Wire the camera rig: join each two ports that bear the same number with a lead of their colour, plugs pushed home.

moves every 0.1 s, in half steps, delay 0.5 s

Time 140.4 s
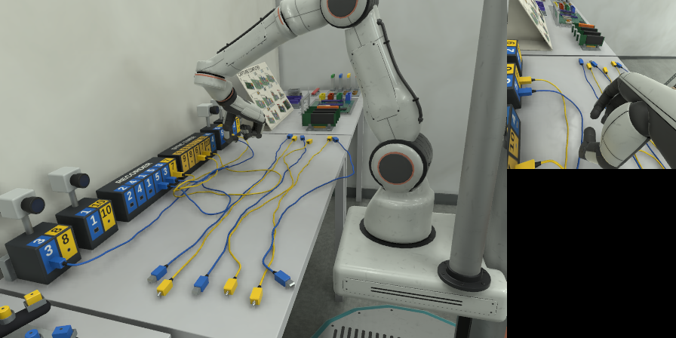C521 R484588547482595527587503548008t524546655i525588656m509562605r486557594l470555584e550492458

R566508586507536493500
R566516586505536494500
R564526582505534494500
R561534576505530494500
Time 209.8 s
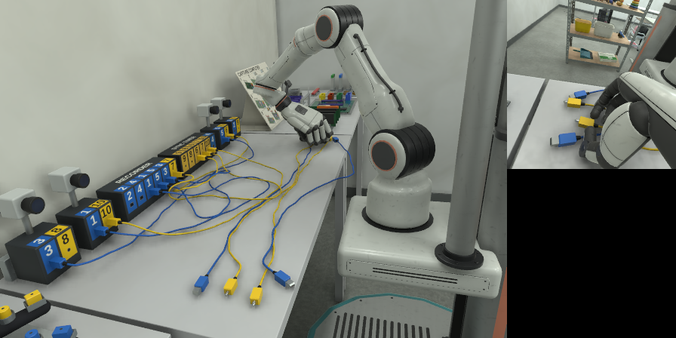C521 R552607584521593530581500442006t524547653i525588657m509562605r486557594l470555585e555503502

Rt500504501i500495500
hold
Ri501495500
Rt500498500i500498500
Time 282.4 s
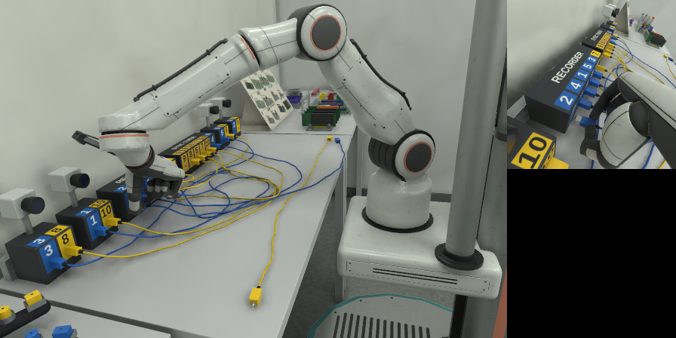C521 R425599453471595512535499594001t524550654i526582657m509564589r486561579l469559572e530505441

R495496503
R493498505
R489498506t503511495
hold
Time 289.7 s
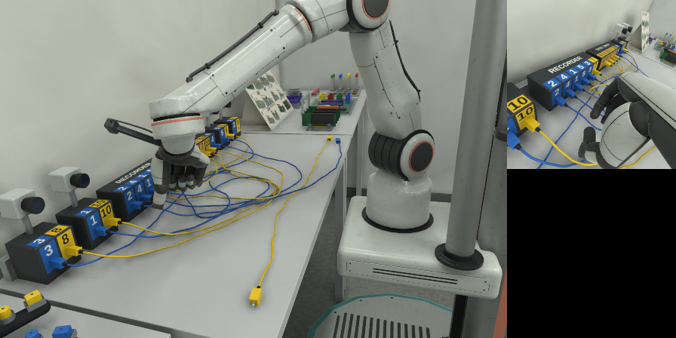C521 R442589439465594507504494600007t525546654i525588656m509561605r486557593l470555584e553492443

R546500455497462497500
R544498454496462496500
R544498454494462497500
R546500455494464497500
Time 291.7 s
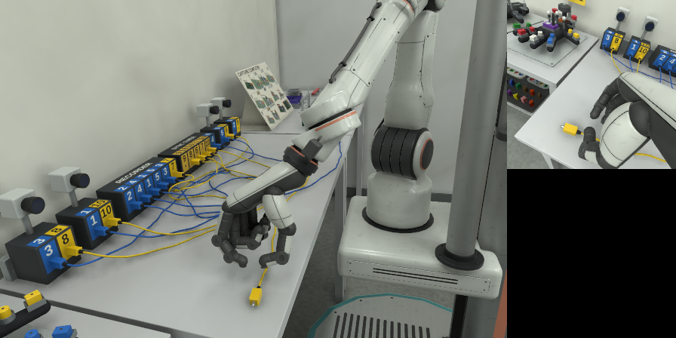C521 R493599383495593464404505526007t525546654i525588656m509561605r486557593l470555584e591487466

R500502494499500501500
R493508483
R490516475
R490522475
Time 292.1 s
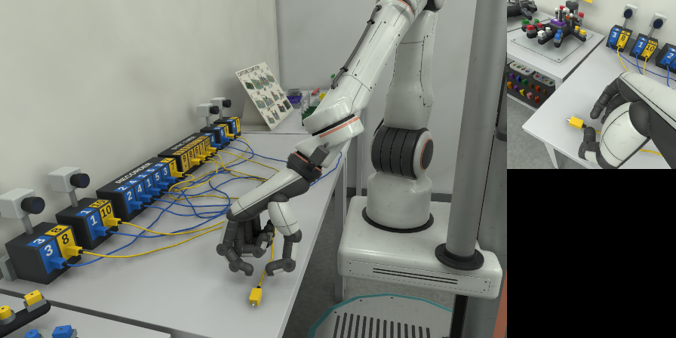C521 R495601382496593463403506524007t525546654i525588656m509561605r486557593l470555584e591487466

R495524482
R498522490
R501516499
R500508503499500501500
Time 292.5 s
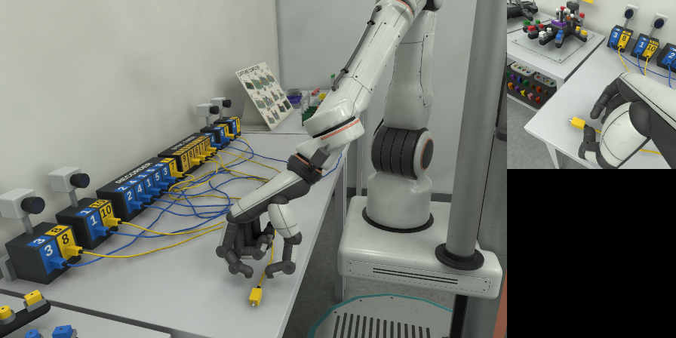C521 R494602380496593462403505524007t525546654i525588656m509561605r486557593l470555584e589487464

hold
hold
hold
Ri499500501
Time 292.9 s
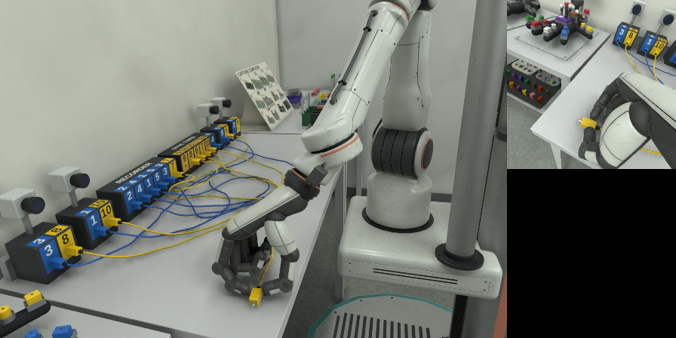C521 R493607376496593463403505524007t525546654i525588656m509561605r486557593l470555584e583486458

hold
R500500503
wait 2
Rt500504500i501495500
hold
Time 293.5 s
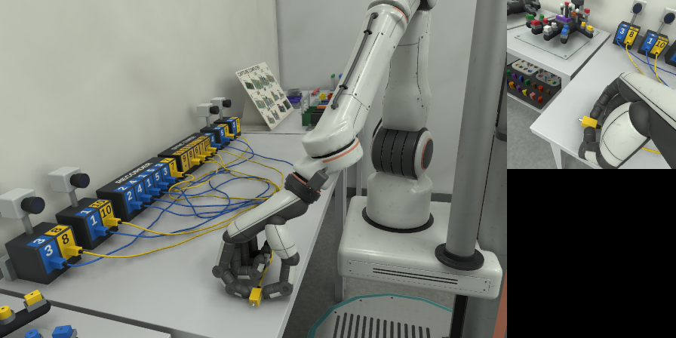C521 R493608376495593462403505524007t525546654i525587656m509561605r486557593l470555584e583486458

R500500503t500504500i501495500
Rt500499500i500499500
Rt500502499i500497498m500500498r500500499l501500499
Rt501506497i501494496m500499495r500500496l501501496
Rt501508496i501492496
Rt500504498i500496498m500500495r500500496l501501496
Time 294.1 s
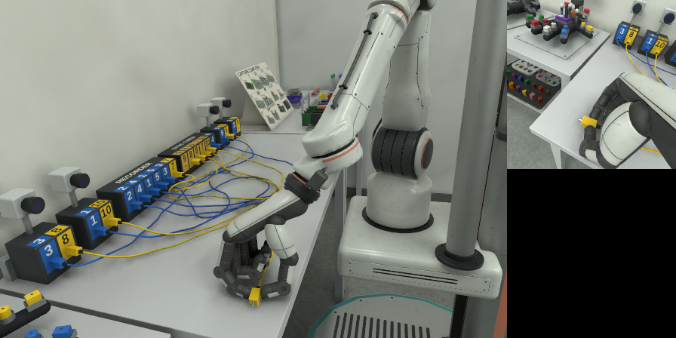C521 R493608376495593462403505524002t525549654i526583657m509562605r486557593l470555584e583486458

Rt500502500i500497500m500500495r500500496l501501496
Rr500501496
Rm500500496r500501496l500501497
Rt500503499i501497498m500500496r500501496l500501497
hold
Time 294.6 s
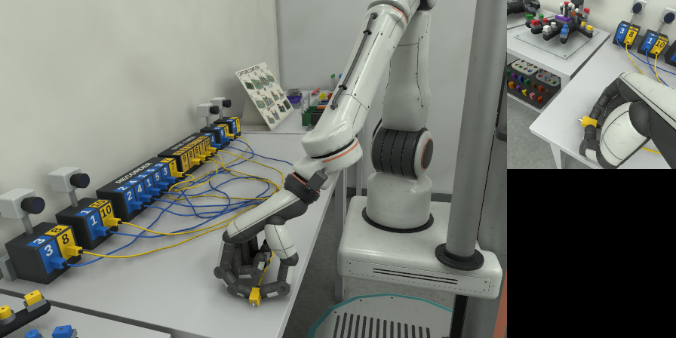C521 R493608376495593462403505524000t525550653i526582656m509561601r486557590l470556581e583486458

R497488503t500505498i501496498m500501497r500501497l500501497
R495464506r499501497
R484440515501506501500t501506498i501495498m500502498r499502498l500501498
R467430527503516503500i501494497m500502498r499502498
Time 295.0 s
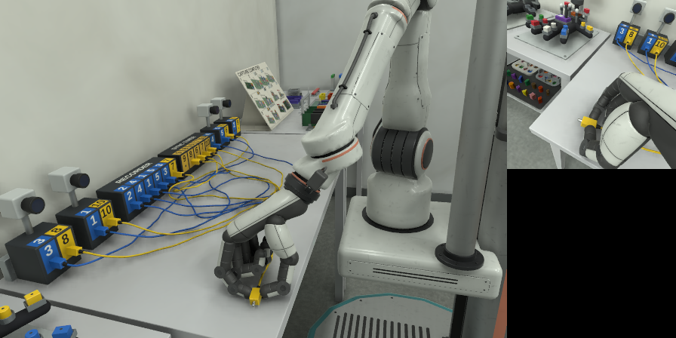C521 R493608376495593462403505524001t525549654i526582657m509561596r486558585l470557577e583486458

R457442536504526501500t501507498i501493497
R451464542506532503500t501508497i501491496
R450486544507536504500t501509496i501490495r500501499
R448494542507540504500t501510496i502489495
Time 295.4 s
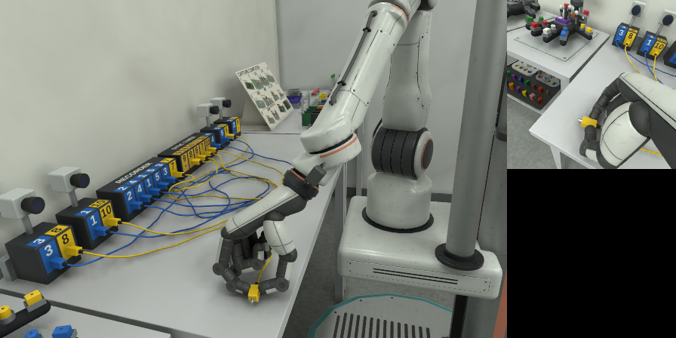C521 R492605376495592462403505524001t524550654i526582656m509562591r486559581l469559573e585486460

R448496542507540504500t501512495i502488494
R448496542507538504500
R450498547507538504500
R455498553507540504500
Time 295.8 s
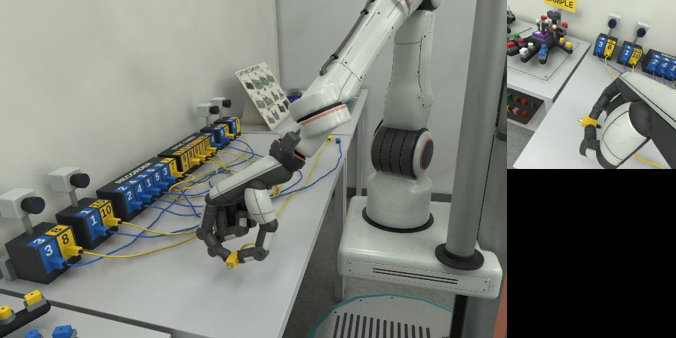C521 R483593383488593466408503540001t525550654i526582656m509564590r485560580l469559572e587486462

R458498565509540505500
R460498574509538505500
R464498586509538505500
R470498597506538505500
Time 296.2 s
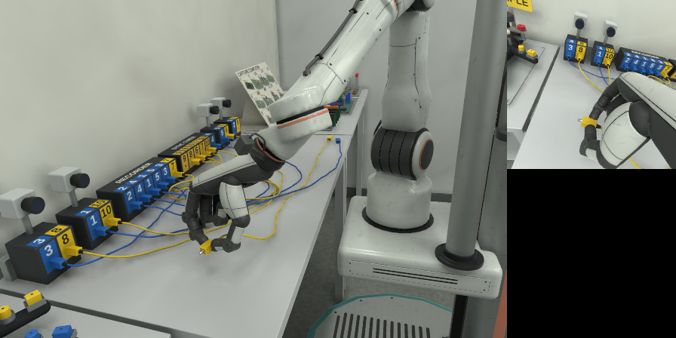C521 R472592393478594475423499564001t525550654i526582657m509564589r486561579l469559572e580486455

R476500605506538505500
R482502610507534504500
R488502610507532504500
R492502611507530504500
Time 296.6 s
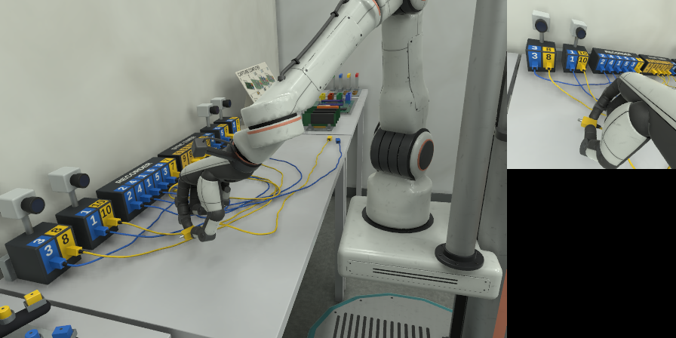C521 R462591406471595487445494583001t525550654i526582657m509564589r486561579l469559572e573487449

R496502612507526504500
R500502613509524502500
R502500612507524501500
R503502613506524503500
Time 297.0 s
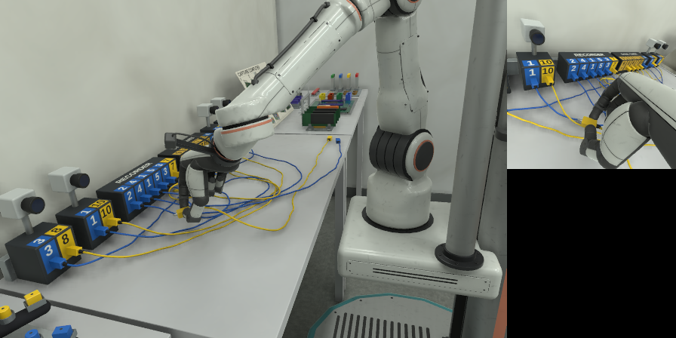C521 R456591429467594499468490594001t525550654i526582657m509564589r486561579l469559572e569488448

R505502614506522503500
R506502616506522503500
R506502613506522503500
R507504611506522503500
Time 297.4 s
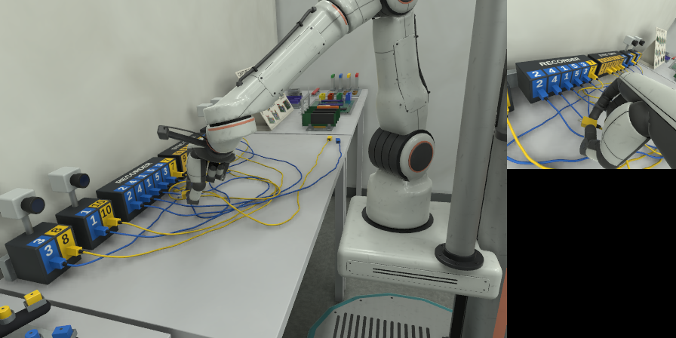C521 R455592453466593509487486598001t525550654i526582657m509564589r486561579l469559572e568488451

R505504612506520503500
R503504613506520503500
R493510604509522502500
R474522595509524502500
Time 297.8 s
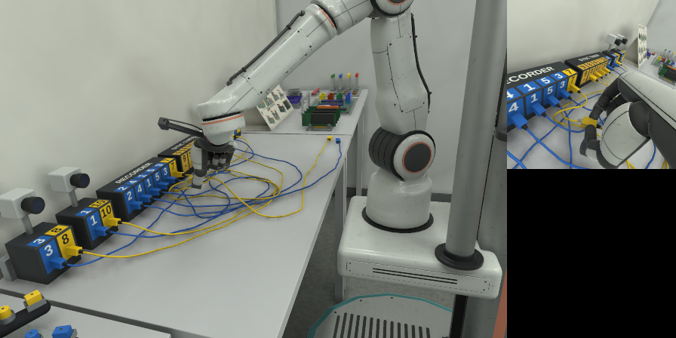C521 R455592477467593517504484599001t525550654i526582657m509564589r486561579l469559572e566488453

R460528574506522503500
R459530549506518503500
R469522526504512501500
R485510508
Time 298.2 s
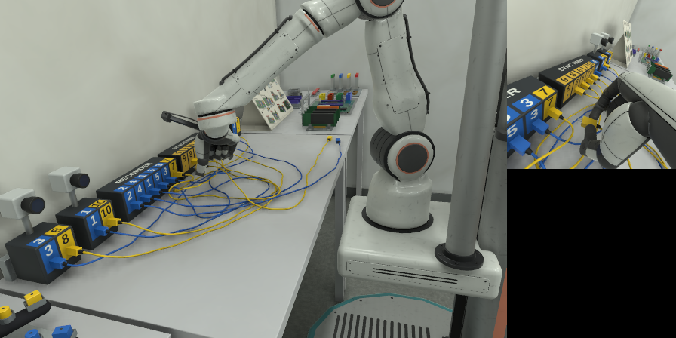C521 R456593501469592523518482597001t525550654i526582657m509564589r486561579l469559572e562488456

hold
Rt501510496i502490495m500500499
R501498501501500501500t501506498i501493497
Rt501504498i501495497
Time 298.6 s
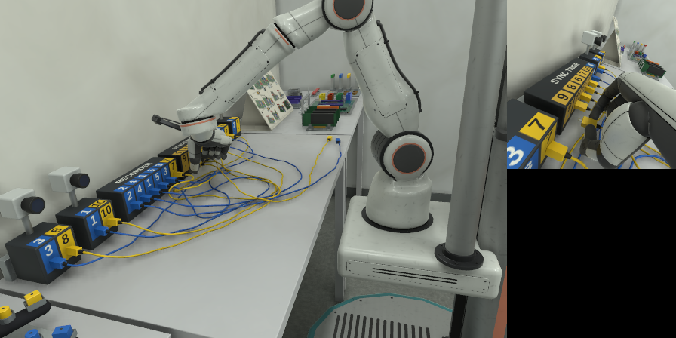C521 R449598517472591531533479592001t525550654i526582657m509564589r486561579l469559572e547494459

hold
hold
hold
R504498498
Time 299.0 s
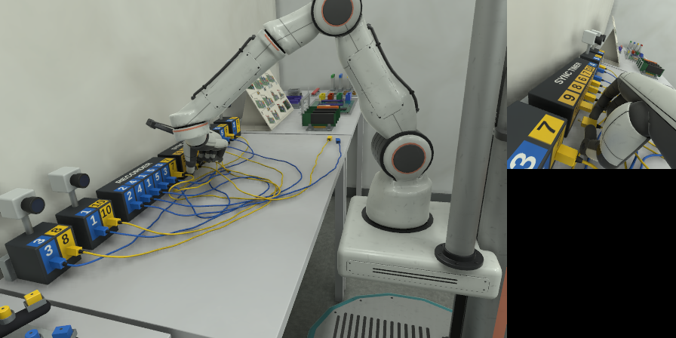C521 R447600519473591532535478591001t525550654i526582657m509564589r486561579l469559572e543495460

hold
hold
hold
R500498503501500501500
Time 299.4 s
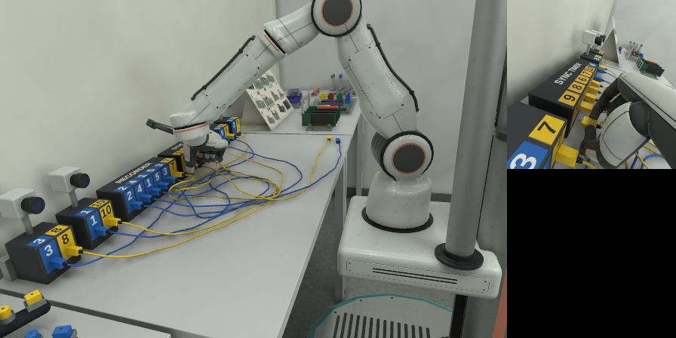C521 R447600519473590533535478591002t525550654i526582656m509564589r486561579l469559572e543495460

R497498506504502501500
R496500504
R495500503
R495498503
R493498505
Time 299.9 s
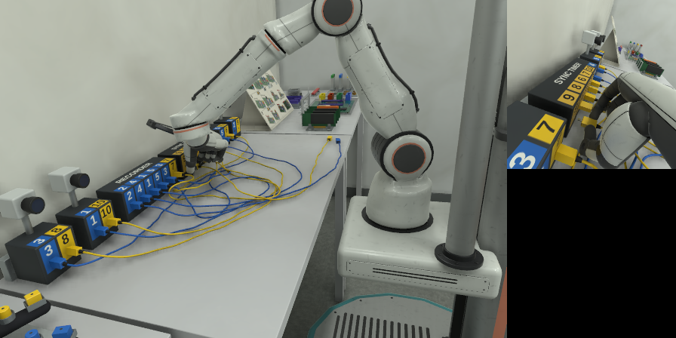C521 R447599518473590533535478591002t525550654i526582656m509564589r486561579l469559572e544495460

R493498505
R495498503
R496498502t501505498i501494497
Rt502506498i502493497
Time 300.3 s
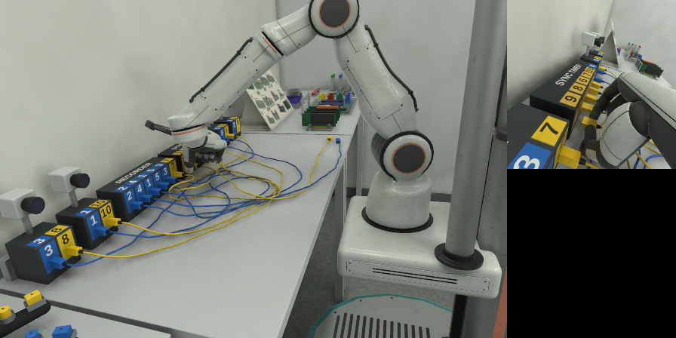C521 R446600519472590535536476590002t525550654i526582656m509564589r486561579l469559572e542496460

Rt502508498i502491496
Rt502509497i502490495
Rt502512495i502487493m500500501
R497498500500506500500t504519490i504480488r500500501l500500501
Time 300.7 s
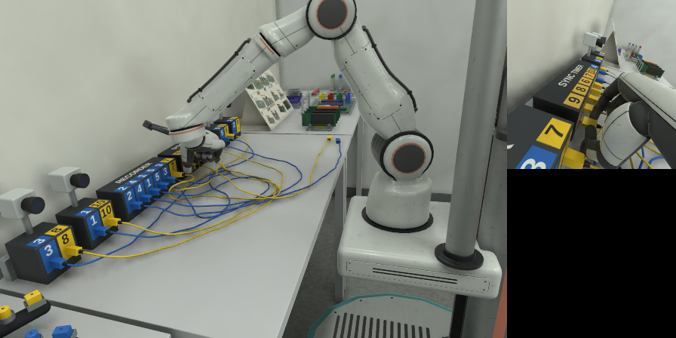C521 R445600520473590535536476590002t524550654i526582656m509564589r486561579l469559572e541497460

R494498500501510499500t504522489i504478487
R494500500i505477486r500501500
R492500500l501500499
R489500501
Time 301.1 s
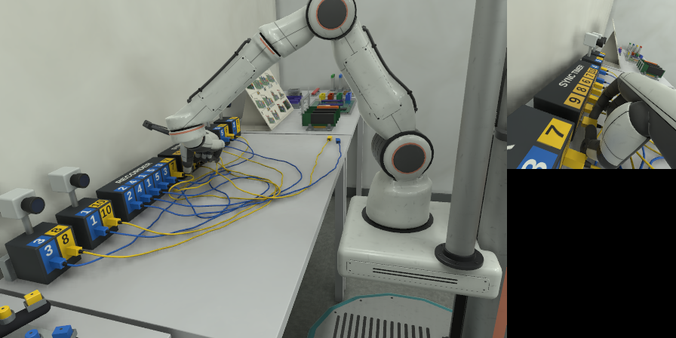C521 R444600520472590535536476590001t524551654i526582656m509564589r486561579l469559572e541497460

R486500501t506522489
R484500499
R486500501
R486500501
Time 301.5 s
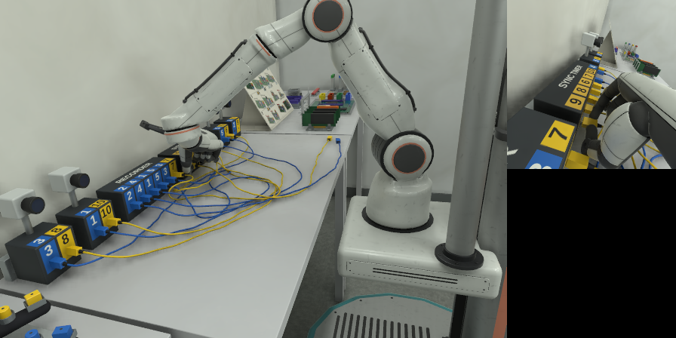C521 R444599520474590536540476589000t523552654i526583657m509564589r486561580l469559573e539498460

Rt506521488m500500499
hold
hold
R497498500t503511495i502487494
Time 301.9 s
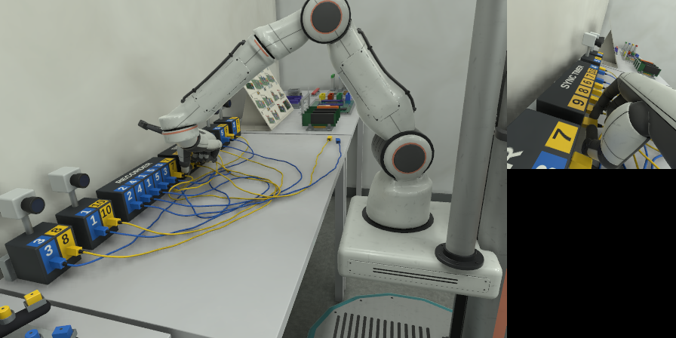C521 R442599521474590536540476589000t522552654i525583657m509564589r486562580l469559572e538498460

R501498501500500500500t501500500i500499500m500500501
R503498500t500499500i500501500
Rt500498500i500502500
Rt500497500i500502500
Rt500496500i499503500
Rt500494500i499503500
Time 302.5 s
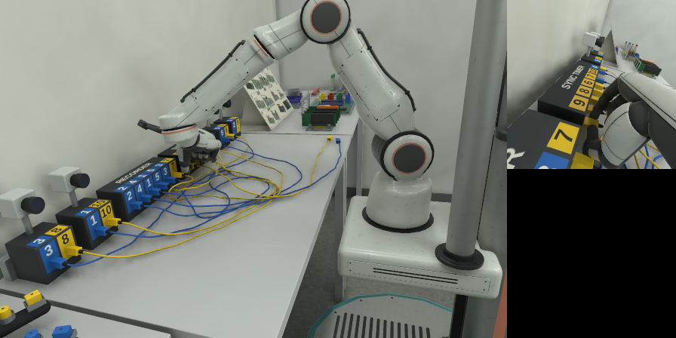C521 R442599521474590536540476589000t521552654i525583657m509564589r486562580l469559572e538498460

Rt501494500
Rt501494500
Rt501494501i500502500
Rt501494501
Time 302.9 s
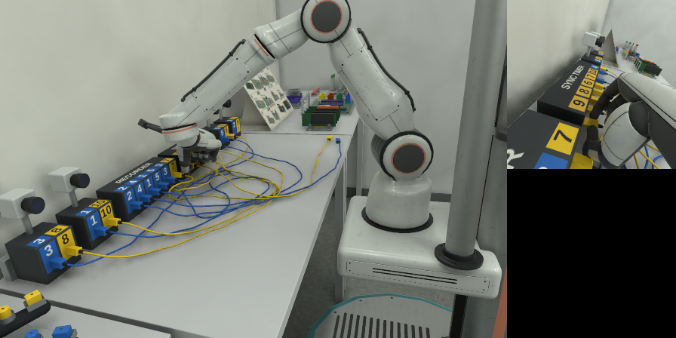C521 R442599521474590535540477589002t521551654i525585658m509564589r486562580l469559572e538498460

R511498494497498500500t501493501
R525498490490496502500r501500500l499500500
R532498491486494504500
R527500494485492505500t499495501
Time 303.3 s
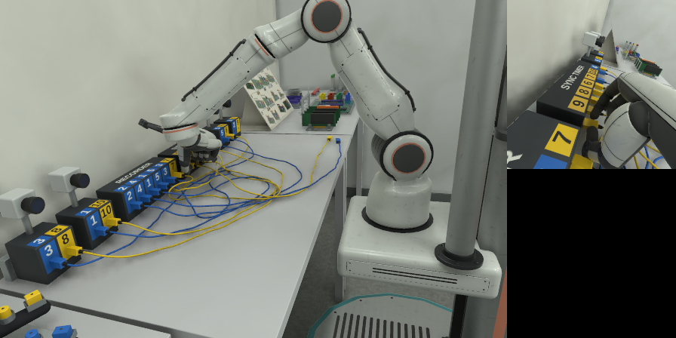C521 R443599521474590535540477589005t521549653i525587657m509564589r486562580l469559572e538498460

R517500499489494503500t500501501i500499500m500499504r499498503l501500502
R508498500t501503501m500498510r499497505l502497507
Rt502504500m500498511r500495506l501498505
Rt502502500m500500509r500498508l501498507
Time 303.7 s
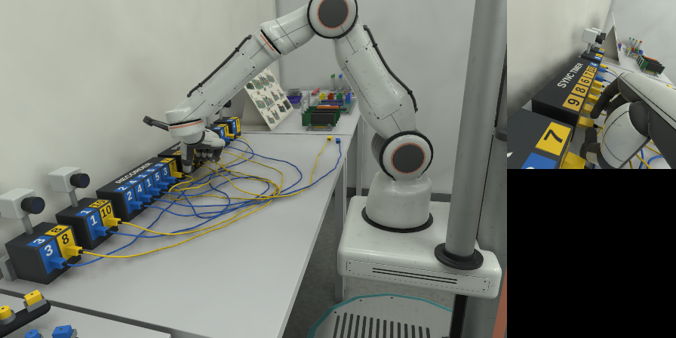C521 R446599520472591530537482591011t522544653i525589657m509564589r487562580l468559572e542496461

Rt501500500i500498499m500500507l501498506
R501498499t501503500i501494499r499500507l501499506
Rt501504500
R501498499i500495500
